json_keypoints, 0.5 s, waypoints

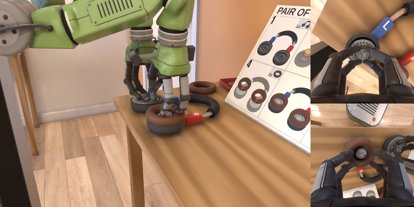R 421 -93 71, -9 22 -97, -39 89 24, 40, tips 19 -28 147, 18 28 147, -18 28 147, -18 -28 147. L 360 32 46, 1 0 -100, 90 -44 1, 8, tips 19 12 146, 18 -12 146, -18 -8 144, -18 10 145. Base. Camera 426 -704 317, -5 93 -38, 100 4 -3
{"right": {"points": [432.0, -119.4, 187.8, 432.2, -119.2, 64.2, 409.1, -65.9, 78.7], "thumb": [18.5, -27.6, 146.7], "index": [18.4, 28.2, 146.6], "middle": [-18.4, 28.1, 147.0], "ring": [-18.4, -28.1, 146.9]}, "left": {"points": [359.5, 32.4, 165.8, 373.0, 26.0, 45.9, 347.9, 38.3, 45.7], "thumb": [19.3, 12.4, 145.8], "index": [18.4, -11.6, 145.6], "middle": [-18.4, -7.5, 144.5], "ring": [-18.4, 10.3, 144.5]}, "base": [0.0, 0.0, 0.000]}

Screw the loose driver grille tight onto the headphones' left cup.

{"right": {"points": [431.7, -121.0, 180.4, 432.2, -122.4, 55.9, 406.6, -63.1, 73.0], "thumb": [18.4, -35.0, 148.5], "index": [18.4, 28.7, 146.4], "middle": [-18.4, 28.6, 147.0], "ring": [-18.4, -32.0, 148.2]}, "left": {"points": [359.4, 31.7, 161.7, 368.4, 19.8, 41.7, 351.0, 44.9, 41.7], "thumb": [19.2, 13.2, 145.7], "index": [18.4, -12.7, 145.8], "middle": [-18.4, -8.7, 144.6], "ring": [-18.4, 11.3, 144.5]}, "base": [0.0, -0.2, 0.000]}
